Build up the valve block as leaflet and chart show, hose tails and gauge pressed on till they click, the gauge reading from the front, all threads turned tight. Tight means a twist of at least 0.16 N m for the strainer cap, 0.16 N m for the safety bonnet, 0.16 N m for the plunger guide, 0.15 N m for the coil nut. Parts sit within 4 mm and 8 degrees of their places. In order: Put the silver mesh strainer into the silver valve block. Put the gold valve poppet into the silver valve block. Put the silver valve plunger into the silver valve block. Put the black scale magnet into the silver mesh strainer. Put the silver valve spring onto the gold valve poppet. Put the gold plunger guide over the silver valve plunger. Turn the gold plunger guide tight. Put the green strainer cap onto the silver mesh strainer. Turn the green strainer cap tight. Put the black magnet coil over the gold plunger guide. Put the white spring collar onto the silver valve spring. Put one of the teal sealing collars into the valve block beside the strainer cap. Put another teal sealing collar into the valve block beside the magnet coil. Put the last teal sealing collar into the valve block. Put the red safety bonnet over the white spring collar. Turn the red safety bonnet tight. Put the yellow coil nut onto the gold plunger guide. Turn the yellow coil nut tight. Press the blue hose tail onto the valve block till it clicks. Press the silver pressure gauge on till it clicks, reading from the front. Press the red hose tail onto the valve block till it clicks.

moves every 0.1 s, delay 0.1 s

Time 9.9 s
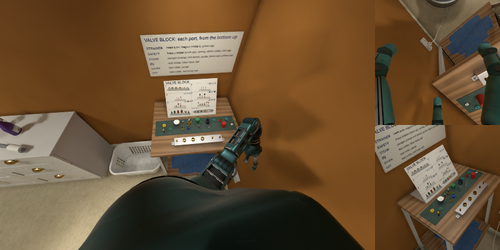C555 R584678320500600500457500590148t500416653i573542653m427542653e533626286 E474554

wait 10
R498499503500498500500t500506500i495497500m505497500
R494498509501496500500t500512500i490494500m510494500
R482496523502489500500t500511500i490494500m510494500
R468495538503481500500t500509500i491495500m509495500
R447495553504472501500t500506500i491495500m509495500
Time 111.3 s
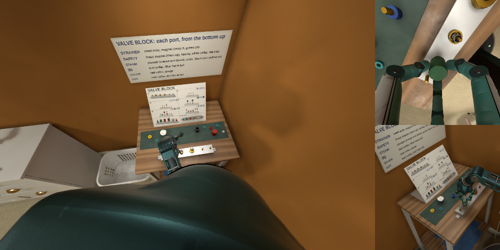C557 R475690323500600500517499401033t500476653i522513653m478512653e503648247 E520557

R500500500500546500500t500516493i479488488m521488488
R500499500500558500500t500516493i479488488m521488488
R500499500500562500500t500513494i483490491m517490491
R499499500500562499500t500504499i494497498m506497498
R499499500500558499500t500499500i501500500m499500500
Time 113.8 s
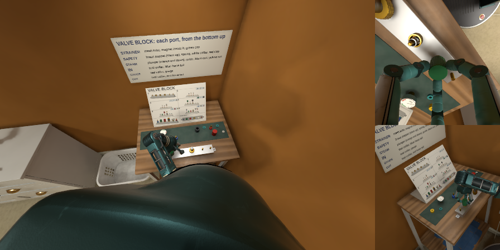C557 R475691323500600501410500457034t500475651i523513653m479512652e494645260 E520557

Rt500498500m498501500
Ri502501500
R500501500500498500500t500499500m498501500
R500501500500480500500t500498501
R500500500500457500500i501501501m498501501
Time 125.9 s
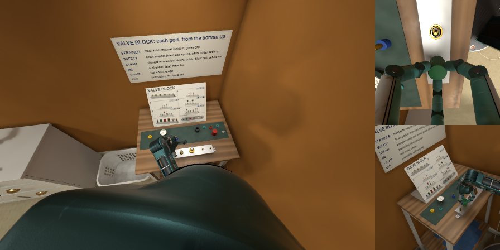C557 R475691323500600499449499414028t500477651i520511652m481511651e500647251 E520557

R500499501500553499500
R500499501500530499500
R500499500500510500500
hold
hold
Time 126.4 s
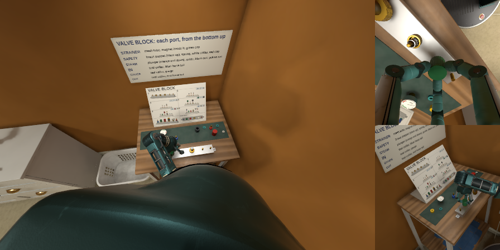C557 R475691323501600500410501457028t500477651i520511652m481511651e494645260 E520557

R500499501500499500500t500510496i486492494m513492494
R500499500500498500500t500502499i497499499m502499499
R500499500500497500500t500499500i501500500m499500500
R500499500500494500500t500498500m499501500
R500500500500475501500t500498500i501501500m499501500
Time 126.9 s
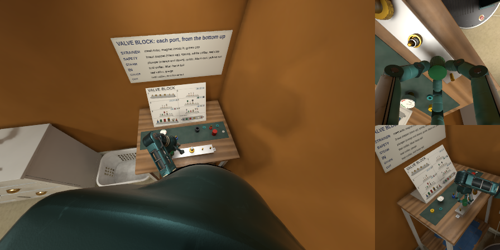C557 R475691323500600500411500455031t500476652i521512652m479512652e494645260 E520557

R500500500500453501500t500498500i501501500m498501500
R500500499500442500500t500498500i502501499
R500500499500440500500t500501501i497499500m501499501
R500500500500440500500t500503501i500500501m503498501
R501500501501444501500i501501500
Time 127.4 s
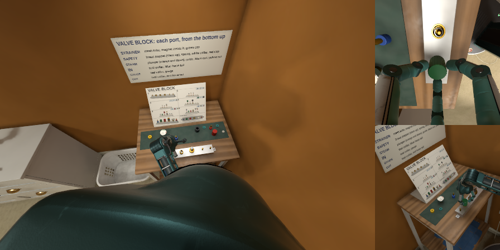C557 R475691323501600499476499403035t500474652i522513652m478513652e500647251 E520557

R500500501501464501500t500502499i497498498m503498498
R500500500501489501500t500508496i487492494m512493494
R501500499500519500500t500515493i479488489m521488488
R501500499500543500500t500511495i483490492m517490491
R500500500500557500500t500511495i483490492m518490491
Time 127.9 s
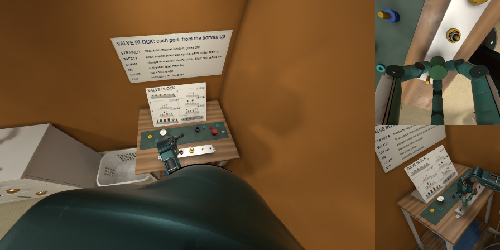C557 R475691323500600500500500400029t500478651i520512651m480511652e503648247 E520557

R500500500500561500500i485491493m516491492
R500500500500561500500t500504498i493496497m507496497
R499500500500560499500t500499500i501500500m499500500
R499499500500541499500t500499500
R499499500500516500500t500498500i501501500m499501500
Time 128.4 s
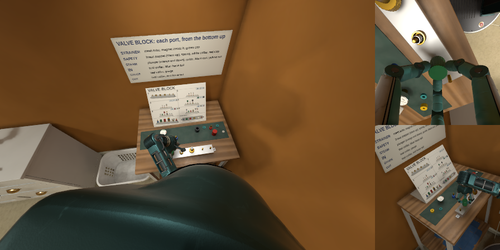C557 R475691323500600500413500450032t500476651i522513652m479512652e495646258 E520557

R500500500499483500500t500498500i501501500m498501500
R500500499499457500500t500497500i502501500m497502500
R500500499500442500500
R501500499500439501500t500499501i500500501m501499500
R501500500500439501500t500503501i497498501m504498500
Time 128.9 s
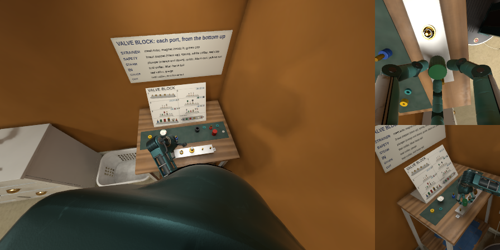C557 R475691323500600499451499413038t500473651i524514652m476514652e498647254 E520557

R500500501501441501500
R499499501502458501500t500504500i495497500m503498500
Rt500504498i494496497m506497497
R500500500500513501500t500511495i485491492m515491492
R500500500500539500500t500512495i483490491m517490491
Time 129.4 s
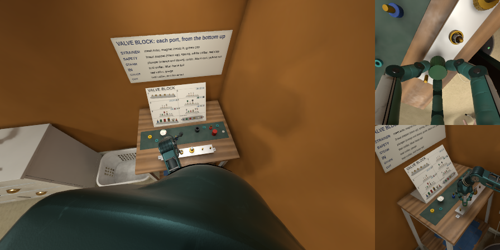C557 R475691323500600500517500401031t500476652i521512653m480512652e503648246 E520557

R500500500500555500500
R500500500500560500500t500511495
R500499500500562500500t500505498i492495497m508495497
R499499500500561499500t500499500i500500501m500500501
R499499500500545499500t500499500i501501500m499501500
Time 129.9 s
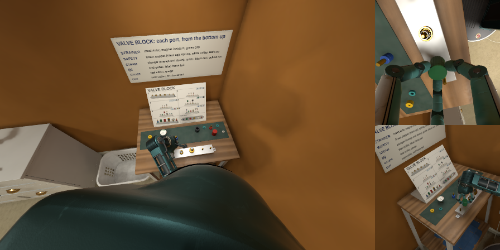C557 R475691323499600500427499432030t500477652i520512652m480512652e498647254 E520557

R500499500500521499500t500498500i501501500
R500500500500489500500t500498500i501501499m498501499
R500500500499461500500t500497500i502501500m497502500
R500500499499444500500t500498500i502501499
R501500500500439501500t500499501i499500500m499500501
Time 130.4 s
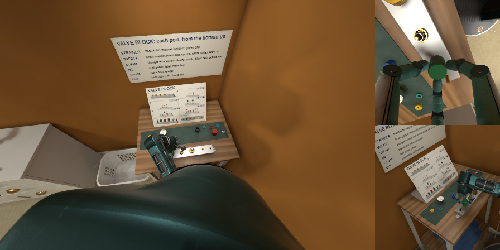C557 R475691323500600499431500428037t500473652i523513653m477513652e496646257 E520557

R501500500500439501500t500504501i496498500m503498501
R500500500501440501500m504498500
R499500501502454501500t500503500i499499500m502499500
R500500501501478501500t500506498i493496497m508495497
R500499500500507501500t500513494i483490491m517490491
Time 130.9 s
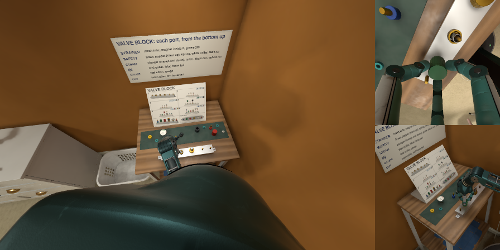C557 R475691323501600499513499401033t500475653i522512653m479512653e503648247 E520557

R500500500500534500500t500516492i478488488m521488488
R500500500500552500500t500513494i483490491m517490491
R500499500500560500500t500514494i481489490m519489490
R500499500501561500500t500515493i479488488m521488488
R499499500500562499500t500517492i477487487m523487487
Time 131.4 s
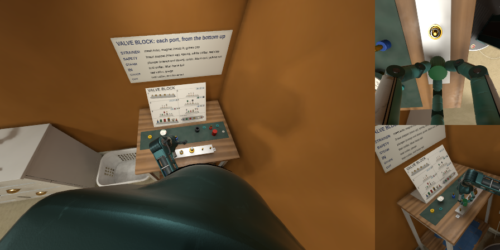C557 R475691323499600499457499410029t500478652i520512652m480511652e500647251 E520557

R499499500500551499500
R499499500500528499500
hold
hold
Rt500512495i484491492m516491492
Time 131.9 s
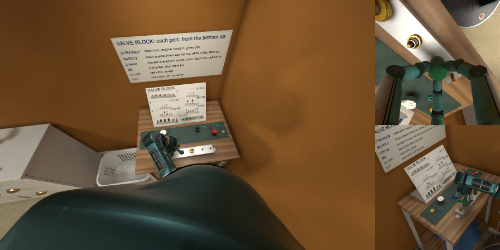C557 R475691323501600500409501458028t500478652i520512652m481511652e494645260 E520557

R499499500500498501500t500505498i494496497m506496497
R499499500500497500500t500499500i501500500m499500500
R500499500500493500500t500499500
R499499500500475500500t500499500i501501500m499501500
R500500500500454501500t500498500i501501500m498501500
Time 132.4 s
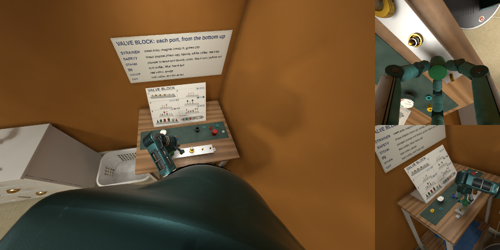C557 R475691323500600500413500450033t500476652i522513652m479512652e494645260 E520557

R500500499500442500500t500497500i503502500m497502500
R501500499500439500500t500499500i501500500m502499500
R501500499500440501500t500505499i494496498m506496498
R501500500500444501500t500501500i499499500m501500500
R500500501501464501500i497498500
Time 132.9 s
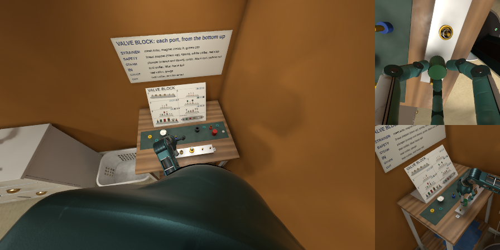C557 R475691323501600499487499401034t500474652i523513652m479512652e502647249 E520557

R500500501501488501500t500505498i494497498m507496497
R500500500500519500500t500514494i483490491m518489491
R500501499500543500500t500521490i474485484m527484484
R500501500500557500500t500518492i477487487m524486486
R500500500500561500500t500516493i479488489m522488488
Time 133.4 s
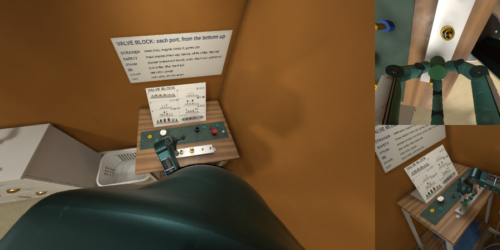C557 R475691323500600500480500402028t500478651i520512651m481511651e502647248 E520557

R500500500500562499500t500506497i491495496m509495496
R499500500500560499500t500499500i501500500m499500500
R499500500500541499500t500498500i501501500
R500500500500516500500t500498500i501501500m499501500
R500500500499483500500t500498500i501501500m498501500
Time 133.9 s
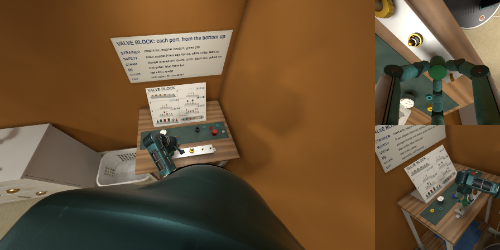C557 R475691323500600500411500454032t500476651i522513652m479512652e494645260 E520557

R500500500499457500500t500498500i502501500m498501500
R500500499500442500500m498501500
R501500499500439501500t500499501i500500501m500500501
R501500500500439501500t500502501i497498501m503498501
R500499501501441501500t500503501
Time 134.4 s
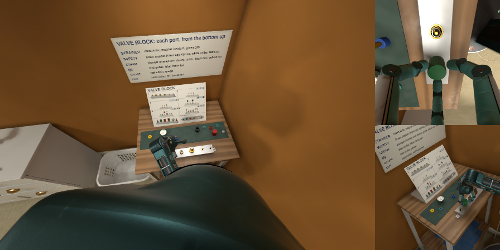C557 R475691323500600499472499404037t500473652i524514652m477513652e500647251 E520557

R499499501502459501500t500504500i496497500
Rt500504498i493496497m507496497
R500500500500513501500t500512494i483490491m518490490
R500500500500539500500t500514493i479488488m521488488
R500500501500555500500i481489490
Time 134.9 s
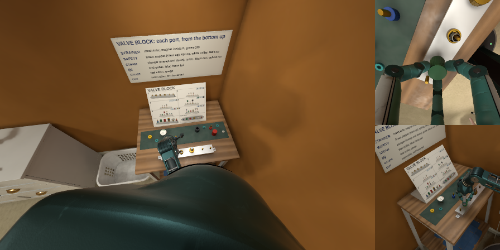C557 R475691323500600499503499400029t500477651i520512652m481511652e503648247 E520557

R500500501500560500500t500514494i480489489m521488489
R500499500500561500500t500516493i477487487m523487487
R500499500500561499500t500518492i475486485m525485485
R500499501500547499500t500520491i474485484m526485483
R500499501500523499500t500517492i477487486m524486485
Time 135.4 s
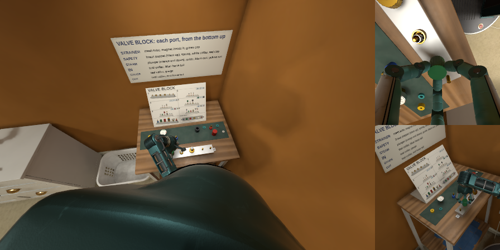C557 R475691323500600500415500447028t500477651i520511652m481511652e496646257 E520557

Rt500519491i474485484m526485484
R501499500500501500500
hold
Ri475486485m525486485
R500500500500500500500t500509496i487493494m513493494
R500500500500499500500t500499500i499500500m500500501
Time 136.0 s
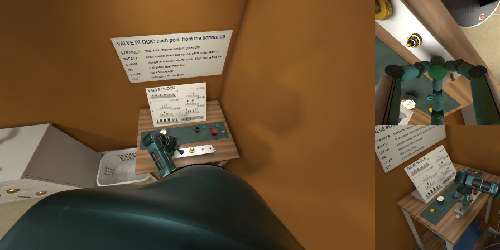C557 R475691323500600500410500457028t500477651i520511652m481511652e494645260 E520557

Ri501500500m499500500
R501500500500498500500t500499500i501501500m499501500
R501500500500484500500t500499500i501501500m499501499
R500500500499461500500t500497500i502501500m498501500
R500500499499445501500i502501499m498501499
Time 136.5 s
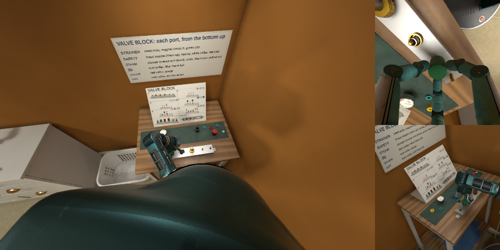C557 R475691323500600500412500453033t500475652i522513652m479512653e494646259 E520557

R501500499500440501500t500499501i499500500m499500500
R501500499501440501500t500503501i496498500m503498500
R500500500501441501500i497498501
R499500501501455501500t500505500i496498500
R499500501501478501500t500506498i494496497m507496497
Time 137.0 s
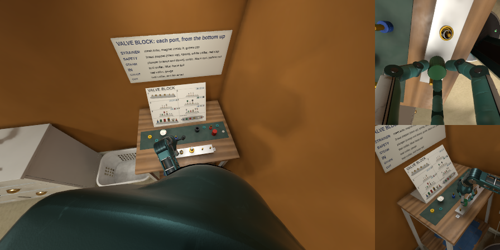C557 R475691323501600499499499400033t500474653i521512652m479512653e502648248 E520557

R500500501501507501500t500513494i483490491m517490491
R500500500500535500500t500513493i480489489m519489489
R500499500500552500500
R500499500500560500500t500515493i479488488m520489488
R500500501500562500500t500518492i477487487m523487487
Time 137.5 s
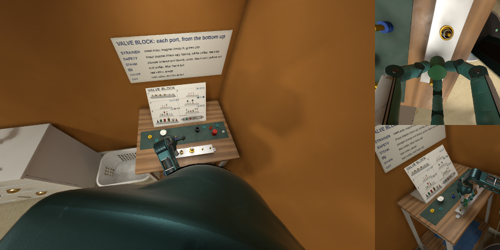C557 R475691323500600499478499402029t500477651i520511652m481511651e501647249 E520557

R500500501500563499500t500520490i475486484m525486485
R500500501500552499500i475486485
R500500501500529499500
hold
hold
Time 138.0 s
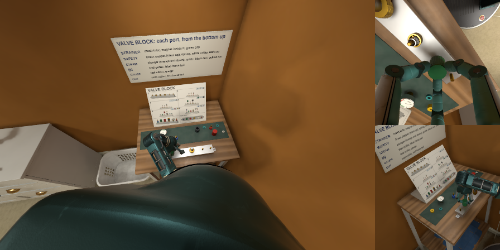C557 R475691323500600500411500454028t500477651i520511651m481511651e494645260 E520557

Rt500516493i479488489m520489489
Rt500506498i492495497m508496497
Rt500499500i501500500m499500500
R501500500t500499500
Rt500499500i501500500m499501500
Rt500498500i501501500m499501500
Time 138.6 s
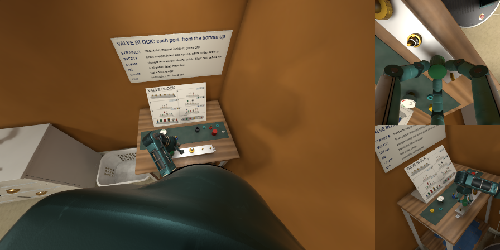C557 R475691323500600500410500457032t500475652i522512652m480512652e494645261 E520557

Rt500497500i502501500m498501500
Ri502501499
Rt500500499m498501499
Rt500500499i501501500m498501500
Rt500499501i502501501m497502501
R499494500t500498501
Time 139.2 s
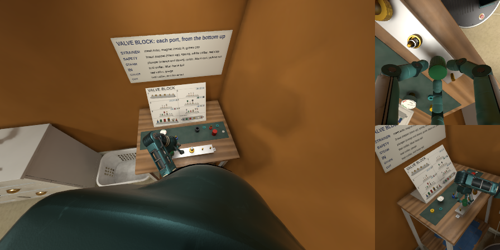C557 R475691323500600500410500457037t500473651i524514651m477513651e494645260 E520557

R500487500t500496501i503502501m496502501
R502479503t500496500i503502500m496502500
R506474506500499500500
R515480517500497500500
R526491529499496500500
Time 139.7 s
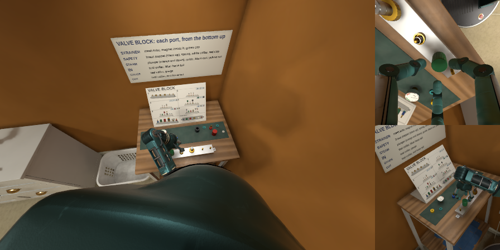C557 R476683324500600500410500457047t500468652i527516652m472516652e493645262 E520557

R537498541499494500500
R543500549500492500500
R546501552501492500500
R547501553501492500500
R547506552501492500500
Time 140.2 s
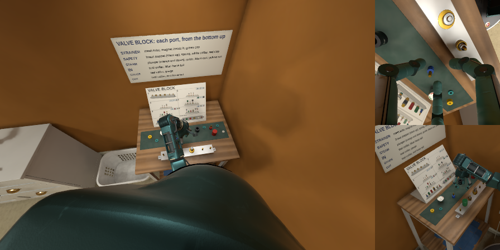C557 R492681342500600499415499448048t500468652i528516652m472516652e496641274 E520557

R546513551501492499500
R542523546501493499500
R536531540501494500500
R524528527502495500500
R513518515
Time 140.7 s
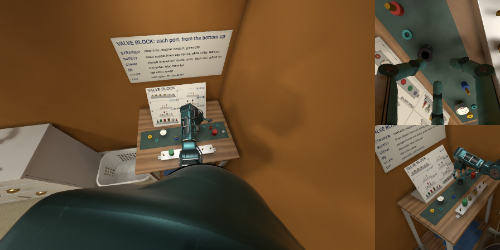C557 R517690369500600498423499436048t500468652i528516652m472516652e504632292 E520557

R504509505
R500503501501500500500
hold
hold
R500500500
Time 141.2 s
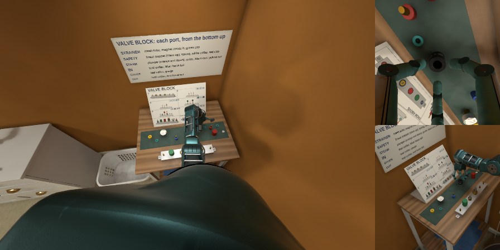C557 R520695373500600500424500434048t500468652i528516652m472516652e506630296 E520557

hold
hold
R500502499
R500505500
R500510500
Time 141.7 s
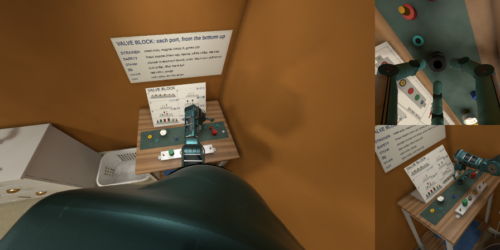C557 R520695373500600500424500434048t500468652i528516652m472516652e506630295 E520557

R500513501
R500515500
R500513500t500504500i496498500m504498500
R500509499
Rt500504500m504498500
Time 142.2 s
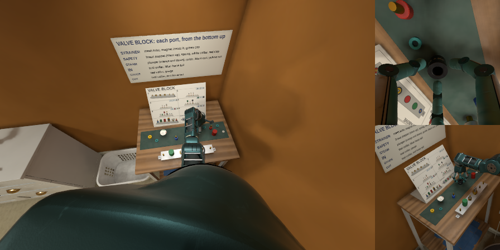C557 R520701373500600500424500434047t500468652i527516652m472516652e506629297 E520557

R500501500500499500500t500504500i496498500m504498500
R500501500500498500500t500504500i496498500m504498500
Rt500504500m504498500
Rt500499500i496498500m504498500
R500500500i501500500m501499500
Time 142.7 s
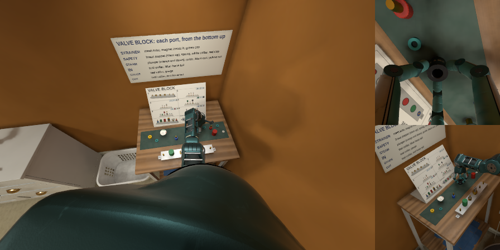C557 R520702373500600500426500433035t500474652i522513652m478513652e506629297 E520557

Rt500504499i495497498m504497498
R500499500t500509497i490494495m509495495
R500496499t500507498i492496497m507496497
R499488494t500507498i492495497m508495497
R496475485500499500500i491495496m509495496
R492465472500498500500
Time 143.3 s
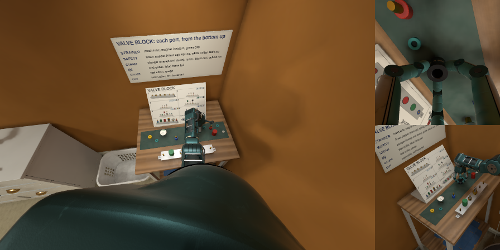C557 R520700371500600500426500433032t500475652i521512652m479512652e506630295 E520557

R489460460500497500500t500508497i490494496m511494495
R488460453500497500500t500510496i488493495m513493494
R486461445499497500500i487493494
R484464438499496500500i487493494
R484474438499496500500i487493494m513493494
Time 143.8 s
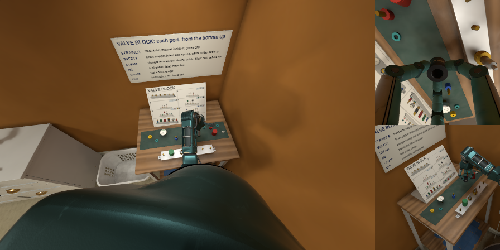C557 R515681352500600501429501430031t500476652i521512652m479512652e504642275 E520557

R486487446499497500500
R490500462498498501500
R494508479
R498508492
hold
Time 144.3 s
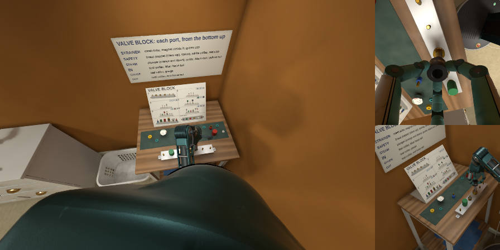C557 R508676328500600500432500427031t500476652i521512652m479512652e503647256 E520557

Ri487494494m513493494
Ri487494494m513493494
Ri487494494m513493494
Ri487494495m513493494
R500500500t500510496i487494495m513493494
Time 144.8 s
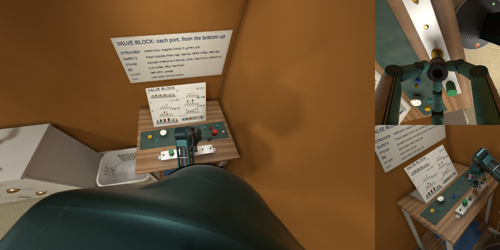C557 R508676327500600500432499427031t500476652i520512652m479512652e503647255 E520557

R500501500i487494495m513493494
Ri487494494m513493494
Ri487494494m513493494
Ri487495494m513493494
Ri487495494m513493494
R500501500i487495494m513493494
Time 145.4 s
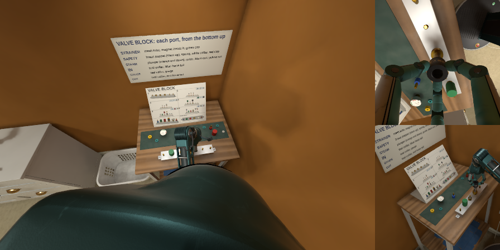C557 R508677327500600500432499427031t500476652i520512652m479512652e503647255 E520557

R501503501i487495494m513493494
R501504500i487495495m513493494
R500505500i487495495m513493494
R500505500i487495495
R500506500i487495494m513493494
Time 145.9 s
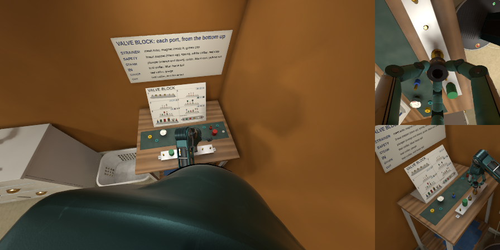C557 R508679328500600499432499427031t500476652i521512652m479512652e503647255 E520557

R500505500i486495494m513493494
R500505500i486495494m513494494
R500505500i486495495m513494495
R500506500i486496495m513494495
R500506500i486496494m513494494
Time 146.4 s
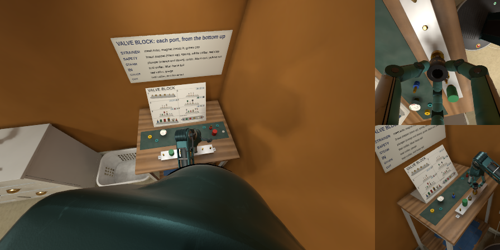C557 R508682328500600500432499427031t500476652i520512652m479512652e503647253 E520557

R500505500i486496494m513494494
R500505500i486496494m513494494
R500505500i486496494m513494494
R500506499i486496494m513494494
R500506499i486496494m513494494
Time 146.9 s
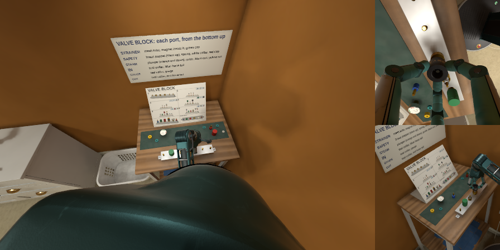C557 R508685328500600500432499427031t500476652i520512652m480512652e503647252 E520557

R500506500i486496494m513494494
R500505500i486496494m513494494
R500505500i486496494m513494494
R500505500i486496494m513494494
R500506500i486496494m514494494
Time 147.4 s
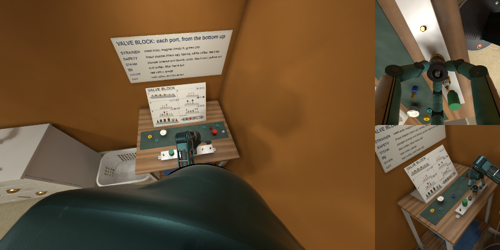C557 R508688328500600500432499427031t500476652i520512652m480512652e504647251 E520557

R500506500i486496494m514494494
R500504500i486496494m514494494
R500500500i486496494m514494494
Ri486497494m514494494
Ri486497495m514494494
